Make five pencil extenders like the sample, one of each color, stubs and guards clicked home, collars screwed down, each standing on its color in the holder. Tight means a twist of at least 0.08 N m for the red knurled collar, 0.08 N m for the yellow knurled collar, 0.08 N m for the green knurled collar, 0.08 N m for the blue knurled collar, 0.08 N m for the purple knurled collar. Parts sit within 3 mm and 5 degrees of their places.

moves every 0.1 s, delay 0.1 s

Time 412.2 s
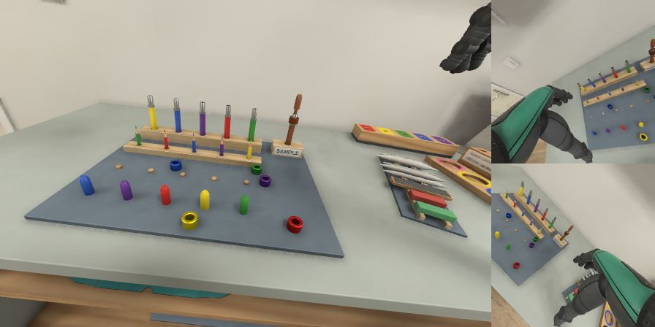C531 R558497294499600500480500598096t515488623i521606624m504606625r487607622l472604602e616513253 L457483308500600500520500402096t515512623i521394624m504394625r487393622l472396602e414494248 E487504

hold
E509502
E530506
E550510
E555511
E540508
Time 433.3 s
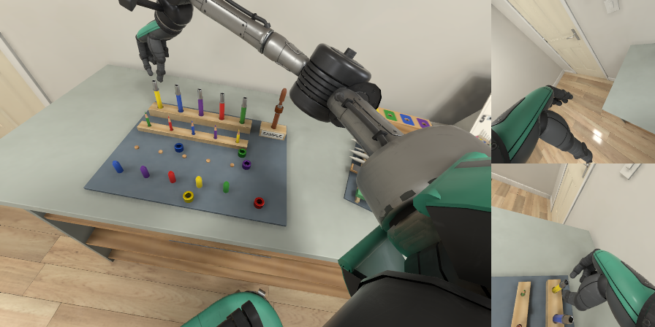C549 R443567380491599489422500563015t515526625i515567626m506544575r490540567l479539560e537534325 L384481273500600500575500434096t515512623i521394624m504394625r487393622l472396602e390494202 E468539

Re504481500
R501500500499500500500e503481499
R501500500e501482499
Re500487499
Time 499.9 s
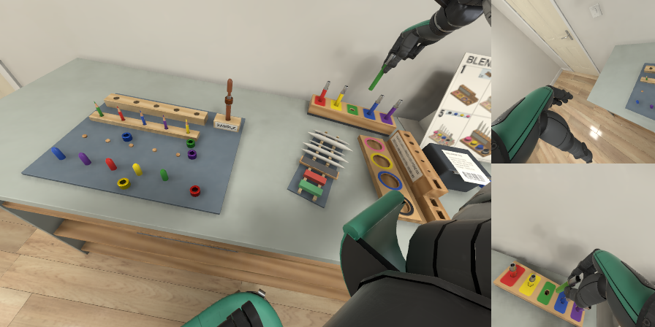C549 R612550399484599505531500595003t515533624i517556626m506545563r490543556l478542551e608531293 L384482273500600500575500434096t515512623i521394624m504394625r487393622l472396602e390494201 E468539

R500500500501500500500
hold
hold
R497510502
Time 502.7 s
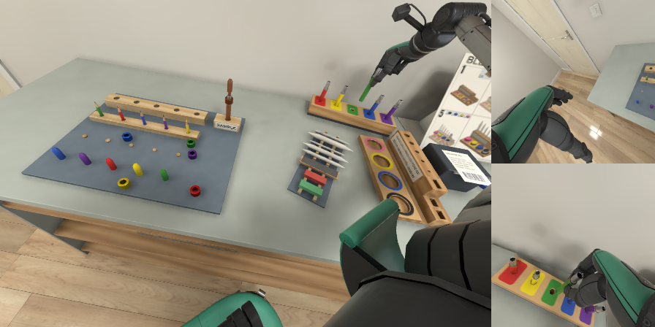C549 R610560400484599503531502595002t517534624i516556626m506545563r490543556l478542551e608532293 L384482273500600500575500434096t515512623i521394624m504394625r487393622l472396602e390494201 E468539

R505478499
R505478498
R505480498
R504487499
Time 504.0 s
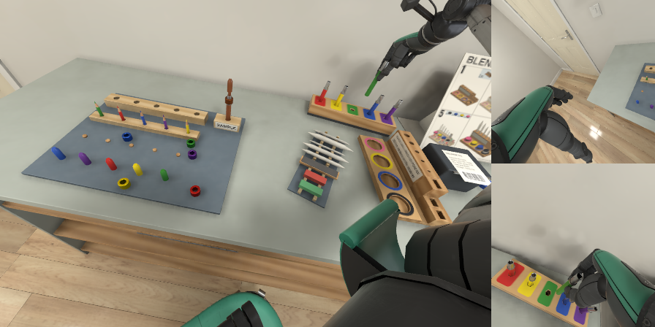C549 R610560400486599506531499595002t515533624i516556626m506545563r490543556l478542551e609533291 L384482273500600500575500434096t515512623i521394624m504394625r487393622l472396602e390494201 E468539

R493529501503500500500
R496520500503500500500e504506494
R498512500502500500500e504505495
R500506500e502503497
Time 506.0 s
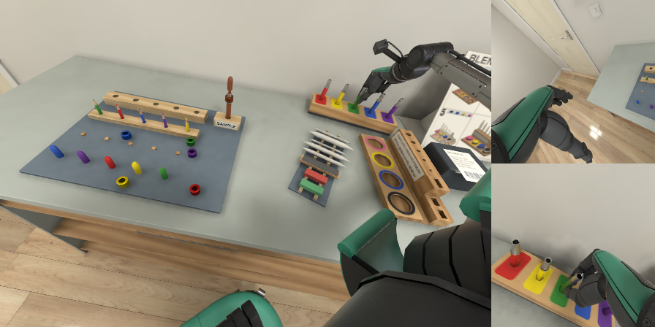C549 R608580401486598510531495595002t515533624i516556626m506545563r490543556l478542551e612534287 L384481273500600500575500434096t515512623i521394624m504394625r487393622l472396602e391494201 E468539

R500503500
hold
hold
R500500500t501508498i501492497
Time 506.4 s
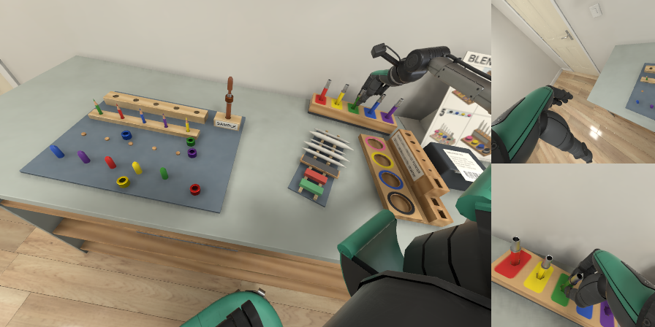C549 R608580401485598511531494595002t515534624i516556626m506545563r490543556l478542551e612534287 L384481273500600500575500434096t515512623i521394624m504394625r487393622l472396602e391494201 E468539

R500499500t500503499i500497499
R500497500t500499500i500501500
R500494500t500499500i500501500
R500490500t500498500i500502500
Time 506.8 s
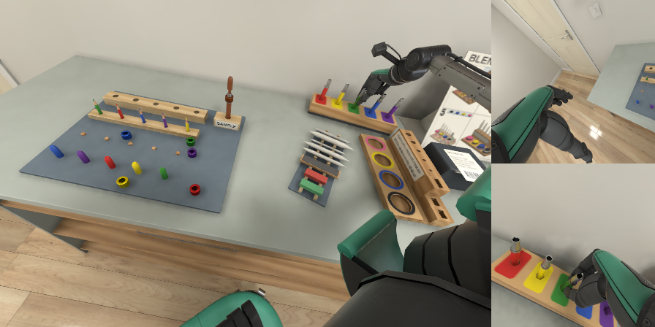C549 R608579401486598510531495595005t515532624i516558626m506545563r490543556l478542551e612534287 L384481273500600500575499434096t515512623i521394624m504394625r487393622l472396602e391494201 E468539

R500484500t500498500i500502500
R498468500t500495500i499506500m500500502r500499501l500499501
R494454499m500499505r500497503
R478458494i499504499m500499504r500498506l501498505
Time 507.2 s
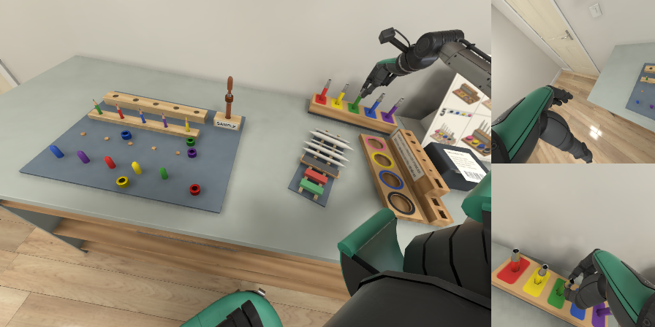C549 R607567401485598511531494595011t515528624i515563626m506544565r490541557l478541552e611533288 L384481273500600500575500434096t515512623i521394624m504394625r487393622l472396602e391494201 E468539

R461470489499499499500t501501500m500498505r500499504l501499503
R450480487499498498500t500502500m500498504r500500503l501499506
R447485486m500499504r500500502
R446488485499499499500t500501500l500499504
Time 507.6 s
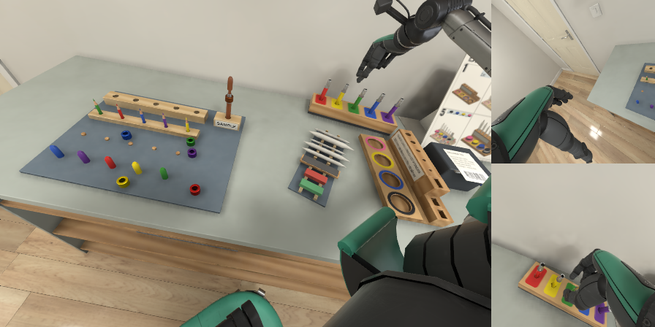C549 R588557395487599510530494595010t515529624i515564625m507542571r490540562l479540557e611532288 L384481273500600500575500434096t515512623i521394624m504394625r487393622l472396602e391494201 E468539

R445490485498498499500m500501502r500500502l500500502
R445491486r500500502
R445493486499498499500m500501502r500500502l501500501
R445493485r500500502
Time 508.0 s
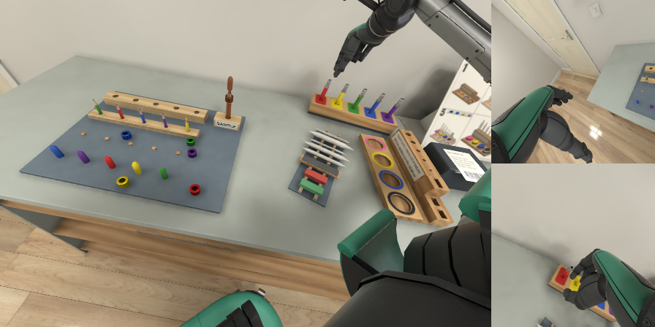C549 R565553389489599508527495596010t515529624i515565625m507543573r490540564l478539559e609531292 L384481273500600500575500434096t515512623i521394624m504394625r487393622l472396602e391494201 E468539

R445494485499499499500
R445495485498498499500
R445496485
R445497485499499499500e479492523
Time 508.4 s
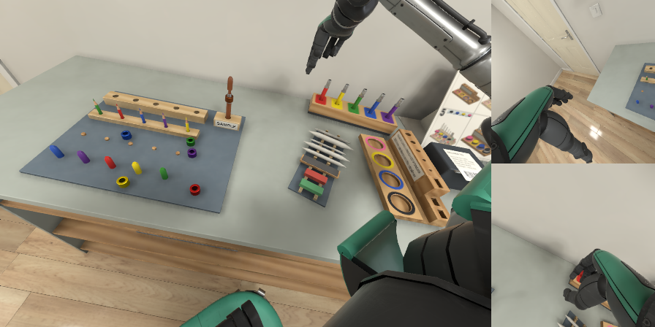C549 R542551383490599506526496597010t515529624i515565625m507543574r490540566l479539560e602530301 L384481273500600500575500434096t515512623i521394624m504394625r487393622l472396602e391494201 E468539

R446497486499499499500e476491524
R445498485499498499500e473490524
R445501485
R445500486499499499500
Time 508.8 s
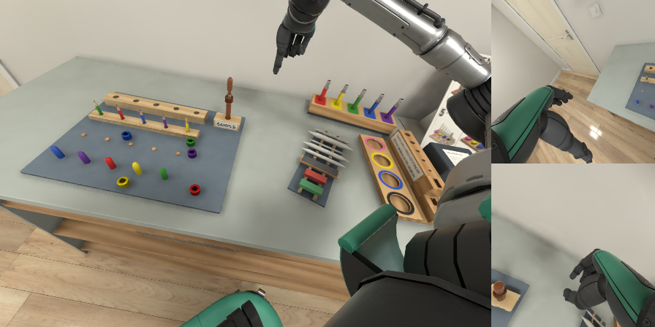C549 R519550377491599505524497597010t515529624i515565625m507543574r490540566l479539560e591526311 L384481273500600500575499434096t515512623i521394624m504394625r487393622l472396602e391494201 E468539

R446501485499498499500
R446503485e461493520
R445504485499499499500e459493518
R445506485499499499500e456494516
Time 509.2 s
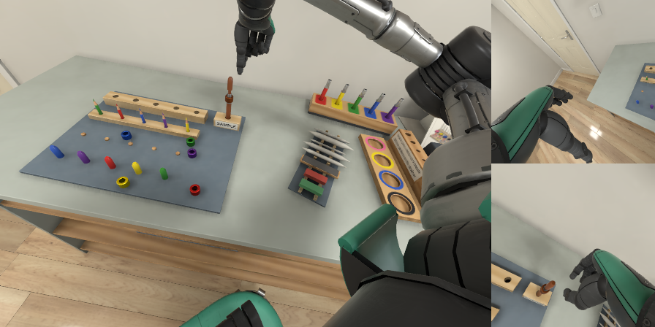C549 R495552370493600504522498598010t515529624i515565625m507543574r490540566l479539560e574523320 L384481273500600500575500434096t515512623i521394624m504394625r487393622l472396602e391494201 E468539

R446508485499498499500e456497513
R447511485e454497510
R447514485500498499500e454499507
R449518486e455501504
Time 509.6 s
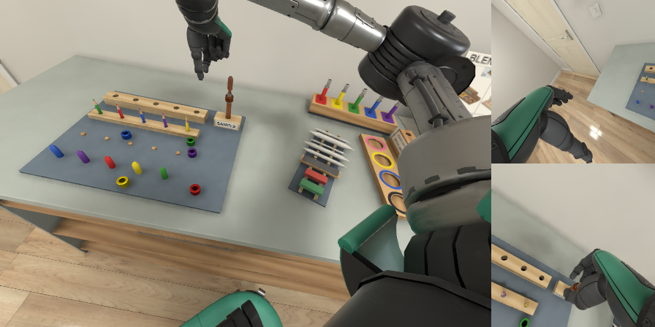C549 R473556364495600502520499598010t515529624i515565625m507543574r490540566l479539560e555522324 L384481273500600500575500434096t515512623i521394624m504394625r487393622l472396602e391494201 E468539

R451522487500499500500
R456530488499499500500
R463537489499498499500
R476536493500498499500
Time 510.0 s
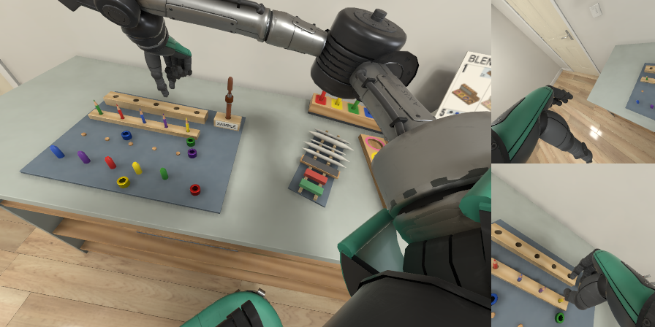C549 R454569359496600500518500598010t515529624i515565625m507543574r490540566l479539560e537526325 L384481273500600500575500434096t515512623i521394624m504394625r487393622l472396602e391494201 E468539

R489529497
R498516499500499500500
R500505499
hold
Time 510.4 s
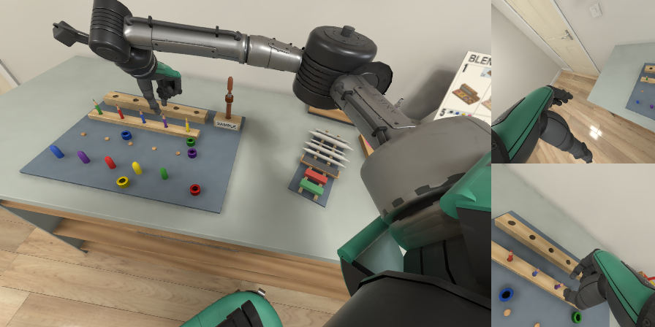C549 R451577358497600500516500599010t515529624i515565625m507543574r490540566l479539560e534530324 L384481273500600500575500434096t515512623i521394624m504394625r487393622l472396602e391494201 E468539

hold
R500509503
R500519505500500501500e501506500
R501525503e501508501
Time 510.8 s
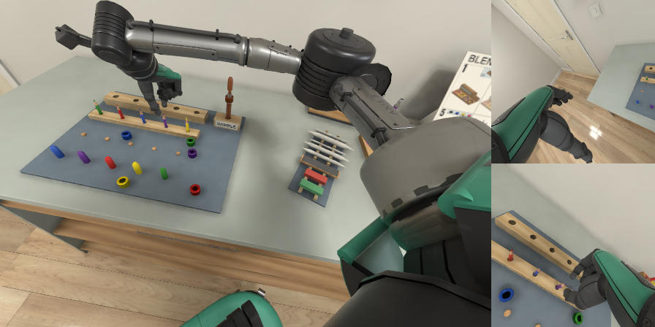C549 R451581359496600500516500599010t515529624i515565625m507543574r490540566l479539560e534532324 L384481273500600500575500434096t515512623i521394624m504394625r487393622l472396602e391494201 E468539

R501523501500500501500e501508501
R500517499
R500509500
hold
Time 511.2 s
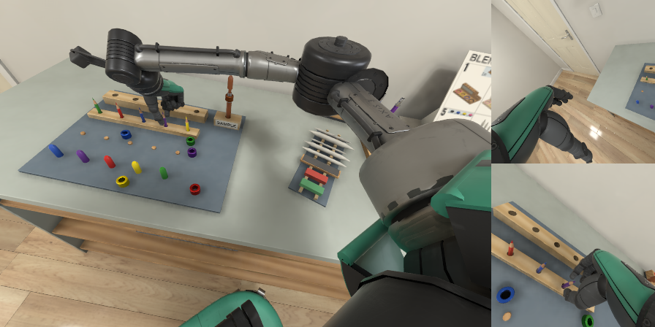C549 R451588359496600500516501599010t515529624i515565625m507543574r490540566l479539560e535534324 L385480273500600500575500434096t515512623i521394624m504394625r487393622l472396602e391493201 E468539

hold
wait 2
Rt500505500i500496500
hold
Rt500505500i501496500
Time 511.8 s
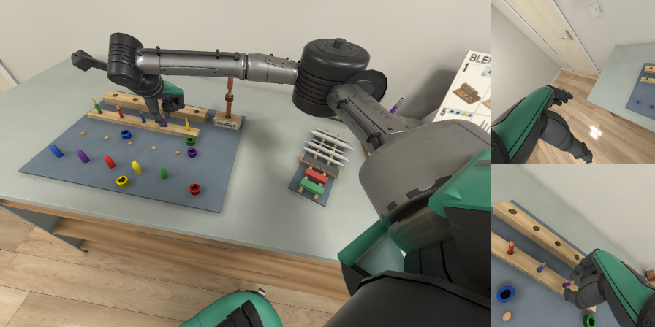C549 R451588359496600500516501599007t515531624i515563625m507543574r490540566l479539560e535534324 L384480273500600500575500434096t515512623i521394624m504394625r487393622l472396602e391493201 E468539

Rt500505500i501495500
Rt500504500
Rt500504500i500496500
Rt500505500i500495500
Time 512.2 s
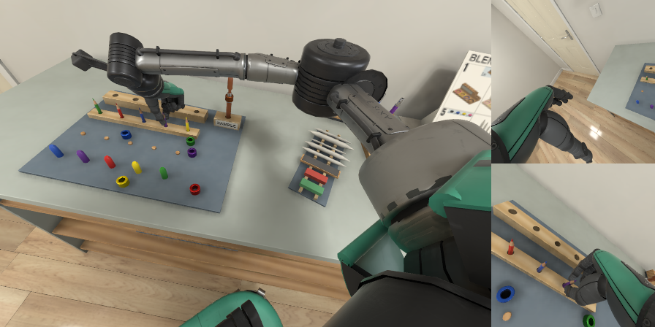C549 R451588359496600500516501599000t515537625i516558625m507543574r490540566l479539560e535534324 L384480273500600500575500434096t515512623i521394624m504394625r487393622l472396602e391493201 E468539

Rt500502500i500498500
Rt501504498i501496498m500500499l500500499
Rt501506497i501494497m500500497r500500497l500500497
Rt500508497i501492497
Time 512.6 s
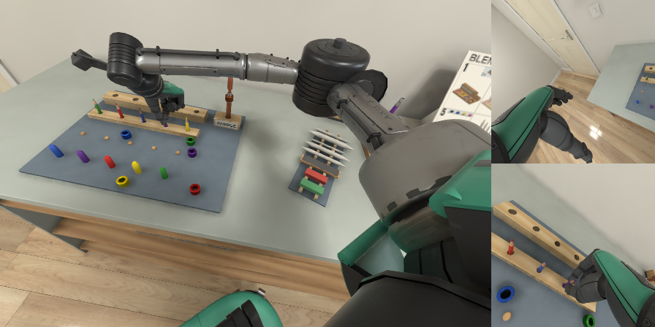C549 R451588359496600500516501599000t515538624i516557625m507543573r490540566l479539559e535534324 L384480273500600500575500434096t515512623i521394624m504394625r487393622l472396602e391493201 E468539

Ri501493498m500500497r500500497
Rm500500497r500500497l501501498
Rt501507498m500500497l501501498
hold
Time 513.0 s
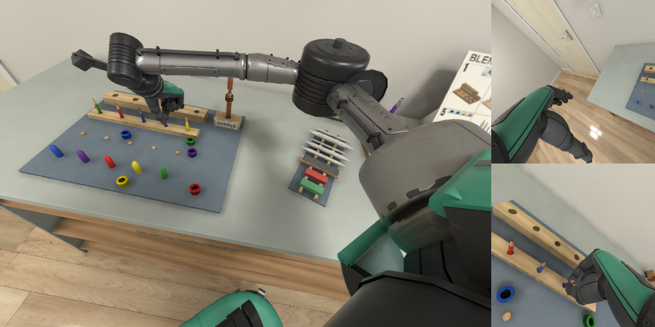C549 R451588359496600500516501599000t515538624i516556625m507544569r490540562l479540556e535534324 L384480273500600500575500434096t515512623i521394624m504394625r487393622l472396602e391493201 E468539

Rm500500497r500501498l500500498
hold
R500498500
R500494500m500501499r500501499l500501499
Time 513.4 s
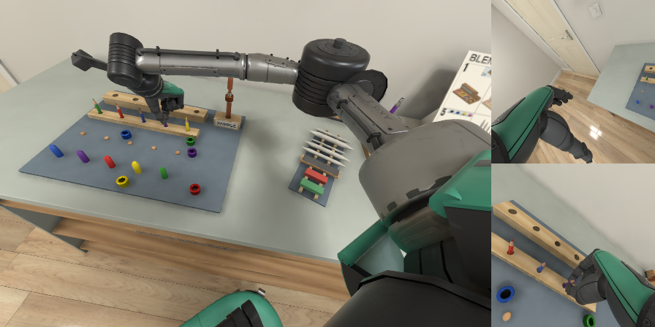C549 R451588359496600500516501599000t515538624i516556625m507544566r490541559l479540554e535534324 L384480273500600500575500434096t515512623i521394624m504394625r487393622l472396602e391493201 E468539

R502480500500501500500
R505461500500502500500
R512449502500503500500
R521447504500504500500e517475500
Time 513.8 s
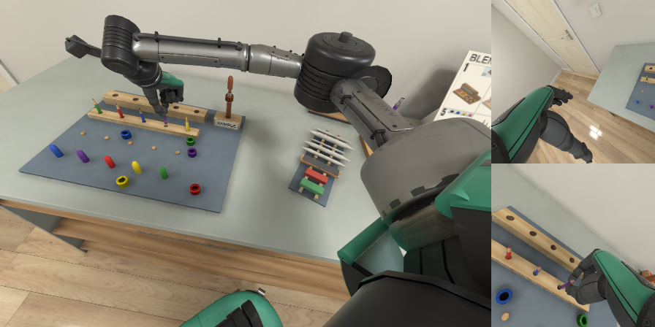C549 R452577359495600500518500598000t515538624i516556625m507545566r490542559l478541553e537529325 L384480273500600500575499434096t515512623i521394624m504394625r487393622l472396602e391493201 E468539

R531452505499504500500
R539458507499504500500
R545466508499505500500
R549470509500505500500
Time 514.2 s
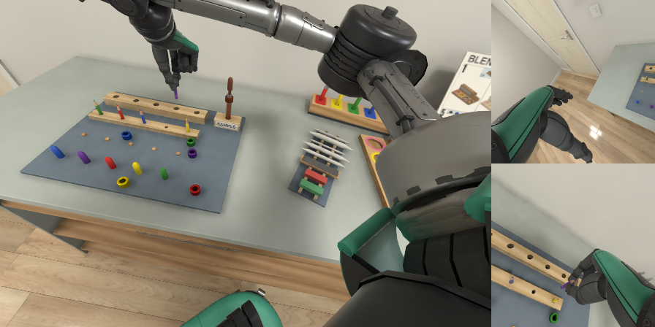C549 R466558362495600500524501597000t515538624i516556625m507545566r490542559l478541553e549522325 L384481273500600500575499434096t515512623i521394624m504394625r487393622l472396602e391494201 E468539

R551475509500504499500
R553478510500504499500e541495493
R554482510500504499500e542495490
R555484510499504500500
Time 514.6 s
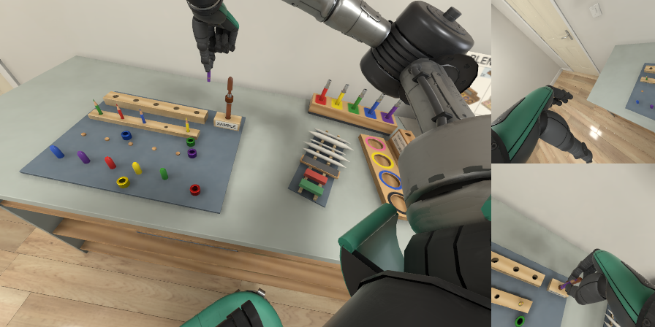C549 R488548366495600501530500595000t515538624i516556625m507545566r490542559l478541553e567520322 L384481273501600500575499434096t515512623i521394624m504394625r487393622l472396602e391494201 E468539

R555486509499505500500
R556489510500505499500
R556490510500504499500
R557491510500504500500
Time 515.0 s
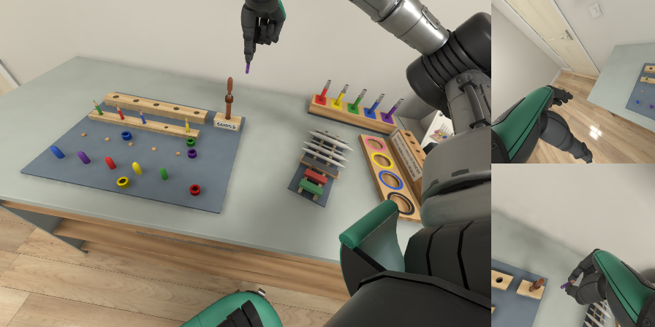C549 R511543370495600501536500593000t515538624i516556625m507545566r490542559l478541553e583522315 L384481273500600500575499434096t515512623i521394624m504394625r487393622l472396602e391494201 E468539

R557492509500504500500
R557494510500504500500
R556495510500505499500
R556496510500505499500
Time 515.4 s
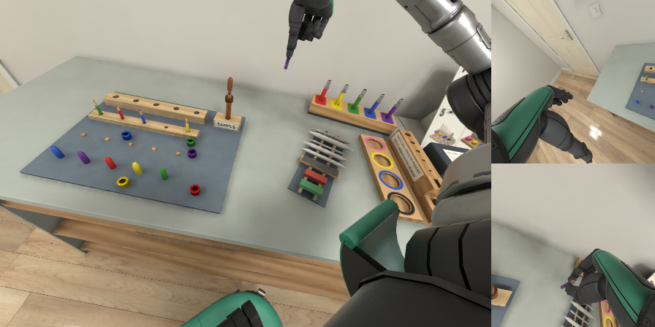C549 R535540374495600502541501591000t515538624i516556625m507545566r490542559l478541553e595526307 L384481273500600500575499434096t515512623i521394624m504394625r487393622l472396602e391494201 E468539

R556498510500504500500
R557499510500504500500
R557500510500504500500
R557500510500504500500
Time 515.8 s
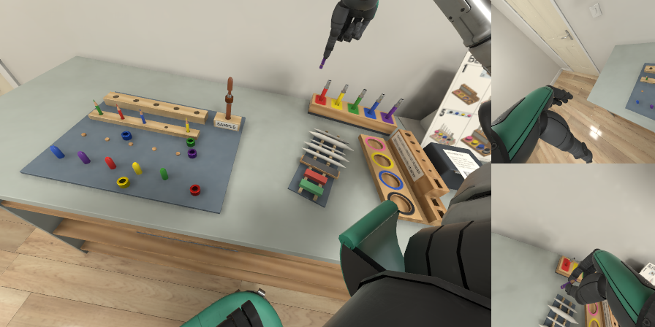C549 R559539379495600502547501588000t515538624i516556625m507545566r490542559l478541553e604529298 L384481273500600500575499434096t515512623i521394624m504394625r487393622l472396602e391494201 E468539

R557501510500505500500
R557503509500505499500
R556504509501504499500e509506488
R556504510501504500500e507506491
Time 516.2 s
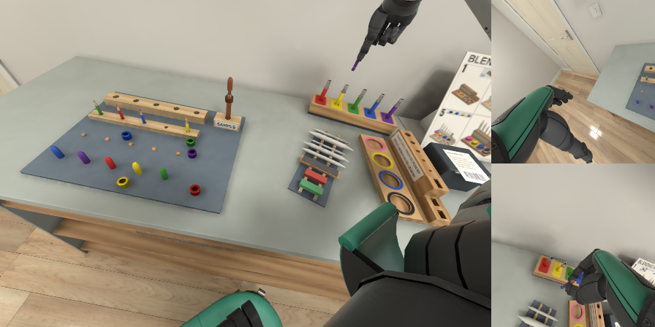C549 R583540383495600502553501585000t515538624i516556625m507545566r490542559l478541553e609531292 L384481273500600500575500434096t515512623i521394624m504394625r487393622l472396602e391494201 E468539

R556506510500504500500e505504493
R556507510500505499500e504502495
R556509509501505499500e503501497
R556511509501504500500e502501499
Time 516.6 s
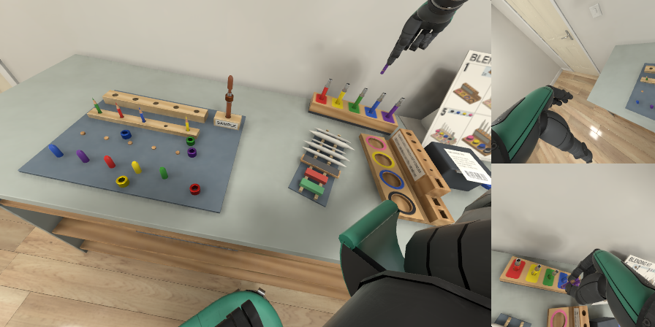C549 R607542387495600502558501582000t515538624i516556625m507545566r490542559l478541553e610531290 L385480273500600500575500434096t515512623i521394624m504394625r487393622l472396602e391493201 E468539

R555514510501504500500e500500501
R553518510501504499500e498500504
R544521508501504499500
R530521505501505499500t502507499r500501499
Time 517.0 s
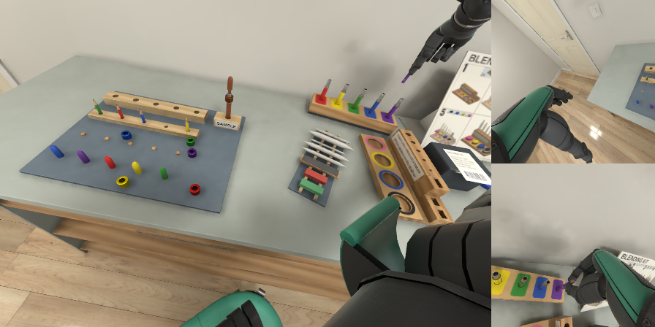C549 R630549391495600503562501578000t515538624i516556625m507545566r490542559l478541553e609531291 L384481273500600500575500434096t515512623i521394624m504394625r487393622l472396602e391494201 E468539

R516516503
R506508501
hold
hold
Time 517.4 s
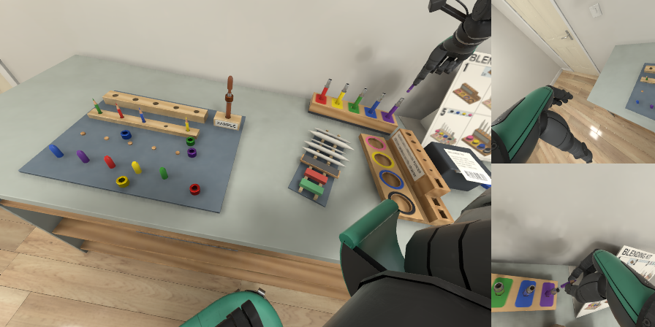C549 R637555392496600503565500576000t516538625i516556625m507545566r490542558l478541553e609532291 L384480273500600500575500434096t515512623i521394624m504394625r487393622l472396602e391493201 E468539

hold
hold
R498508498500501499500
R496515496500501498500
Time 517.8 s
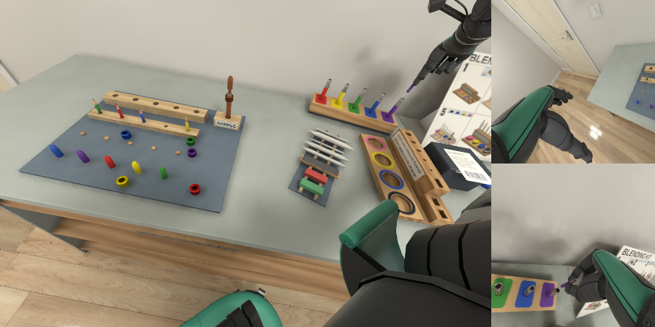C549 R637555392496600504565500576000t516538625i516556625m507545566r490542558l478541553e610532290 L384480273500600500575500434096t515512623i521394624m504394625r487393622l472396602e391493201 E468539

R497513496
R500507499
R501504500
R501504500
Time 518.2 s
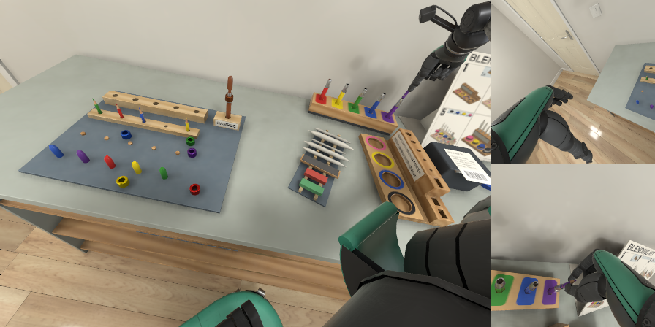C549 R636560391498600504566499575000t516538625i516556625m507545566r490542558l478541553e611533288 L384480273500600500575500434096t515512623i521394624m504394625r487393622l472396602e391493201 E468539

R501504500
R500504500
hold
hold
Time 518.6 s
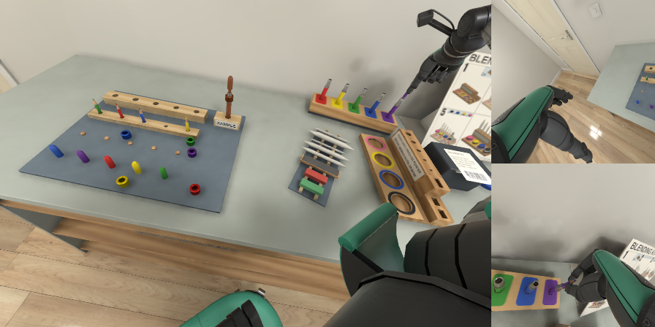C549 R636562391498600503566499575000t516538625i516556625m507545566r490542558l478541553e611533288 L384480273500600500575500434096t515512623i521394624m504394625r487393622l472396602e391493201 E468539

hold
R500505499t501509497i502490497m500500499l500500499
R500511499m500500498r500500499
R500511500t500510497r500501498l500501498
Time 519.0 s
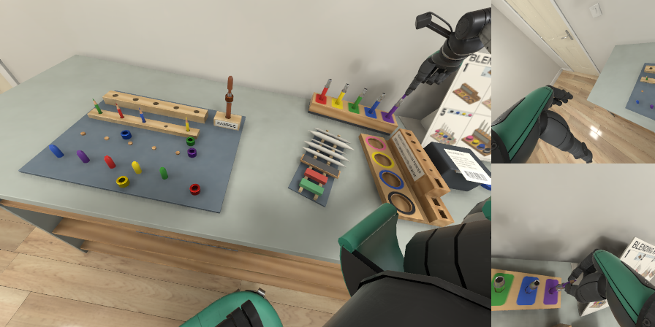C549 R636564391498600503566499575000t516539625i517556626m507545565r490542558l478541553e612533287 L384480273500600500575500434096t515512623i521394624m504394625r487393622l472396602e391493201 E468539

R500507500m500500498
R500505500
R500506500
hold
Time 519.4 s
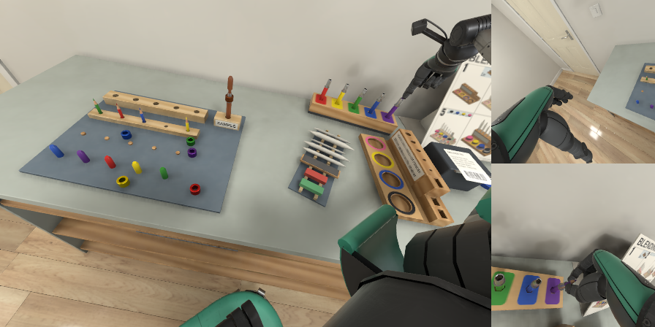C549 R636566391498600504566499575000t514539625i517556626m507545563r490543556l478542551e612533287 L384480273500600500575500434096t515512623i521394624m504394625r487393622l472396602e391493202 E468539

Rt503510497
hold
hold
R500499500t502507498i501493498
R500498500t500503499i500497499
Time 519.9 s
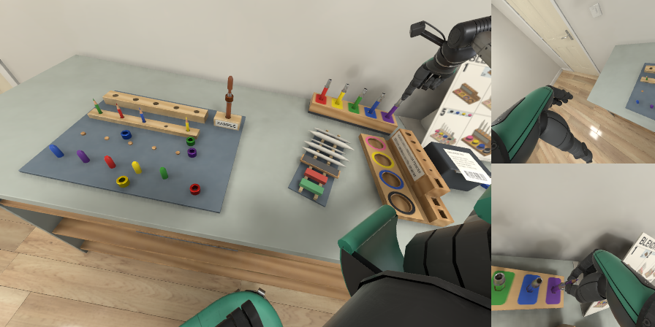C549 R636567391498600503566499575000t515539625i517556626m507545563r490543556l478542551e612533287 L384480273500600500575500434096t515512623i521394624m504394625r487393622l472396602e391493201 E468539

R500497500t500499500i500501500
R500495500t500499500i500501500
R500491500t500498500i500502500
R498486500t500498500i500502500
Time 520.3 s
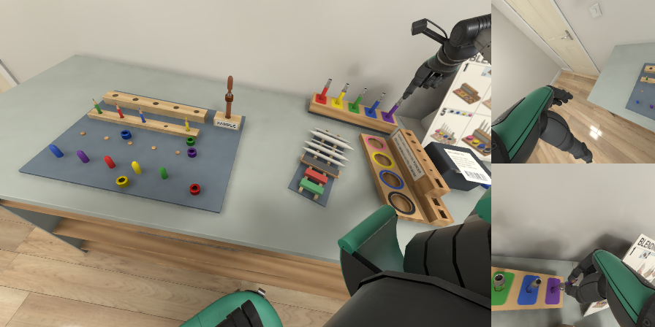C549 R636565391498600504566499575000t514537625i517558626m507545563r490543556l478542551e612533287 L384480273500600500575500434096t515512623i521394624m504394625r487393622l472396602e391493201 E468539

R488477498500499500500t500494500i499505500m500500502r500499501l500499501
R476471497500498500500t501492500i499506500m500499505r500500503l500500503
R462476494500497500500t501494500m500499504r500499505l500499504
R451486492500496500500t500497499m499499507r500499503l501498506
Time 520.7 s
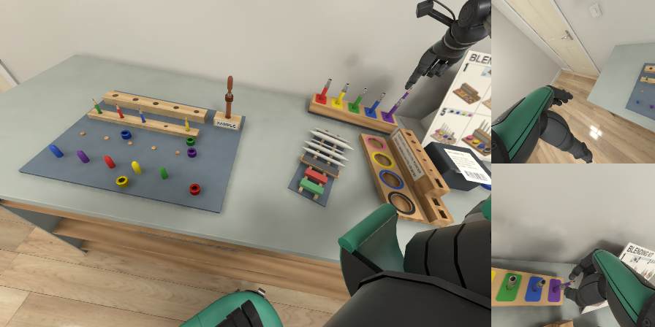C549 R626555390498600504564498577009t515530625i516564626m507544567r490543559l478542554e612532287 L384480273500600500575500434096t515512623i521394624m504394625r487393622l472396602e391493201 E468539

R446493491499496500500i499501499r500497504e502503497
R445494492499496500500m500500505r500499504l500499502e500502501
R444495492499496500500i499500500r500499505l500500502e499501504
R444495492499496501500m500500502r500500502e497499506
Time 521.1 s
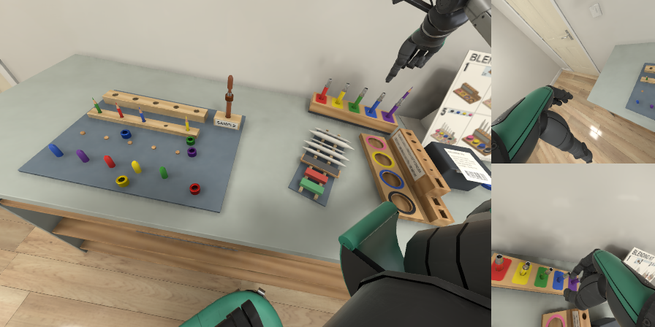C549 R604552386498600504559498580010t515529624i515565625m507543573r490541564l478540558e612533286 L385480273500600500575500434096t515512623i521394624m504394625r487393622l472396602e391493201 E468539

R444496491499496501500r500500502
R444496492500495501500
R445497492500495500500
R445497492499496500500
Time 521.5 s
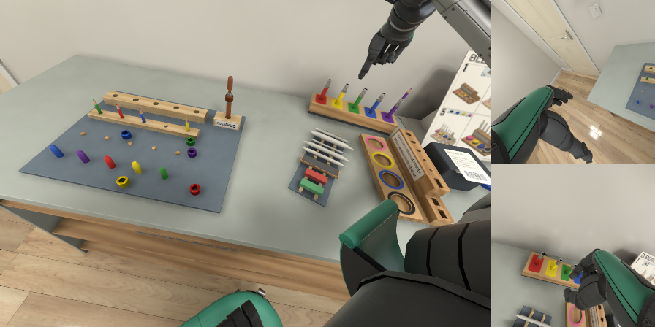C549 R580550383498600504554498584010t515529624i515565626m506543574r490540566l478540559e610532290 L384480273500600500575499434096t515512623i521394624m504394625r487393622l472396602e391493201 E468539

R445497491499496501500
R444498491499496501500
R445498492499496500500
R445498492500496500500
